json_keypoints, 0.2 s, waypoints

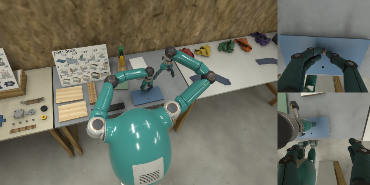R 384 -297 253, 0 1 -100, 0 -100 -1, 126, tips 0 -75 146, 12 74 147, -12 74 147. L 433 -200 41, -1 0 -100, 1 -100 0, 11, tips 0 15 145, 12 -14 147, -12 -13 147. Base. Camera -375 184 1235, 55 -22 -81, -28 -96 7
{"right": {"points": [384.6, -298.0, 373.3, 383.8, -224.0, 253.8, 384.5, -370.1, 252.7], "thumb": [0.0, -74.9, 145.6], "index": [11.5, 73.6, 146.7], "middle": [-11.5, 73.6, 146.7]}, "left": {"points": [434.4, -200.5, 160.8, 433.1, -215.5, 40.8, 432.8, -184.6, 40.9], "thumb": [0.0, 14.5, 145.3], "index": [11.5, -13.6, 146.6], "middle": [-11.5, -13.3, 146.5]}, "base": [0.0, 0.0, 0.000]}

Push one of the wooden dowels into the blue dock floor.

{"right": {"points": [384.5, -298.1, 373.2, 384.3, -224.0, 253.8, 383.8, -370.1, 252.5]}, "left": {"points": [433.1, -197.8, 176.2, 433.0, -213.5, 56.2, 433.1, -182.2, 56.3], "thumb": [0.0, 14.4, 145.3], "index": [11.5, -12.9, 146.8], "middle": [-11.5, -13.8, 146.8]}, "base": [-0.1, -0.2, 0.000]}
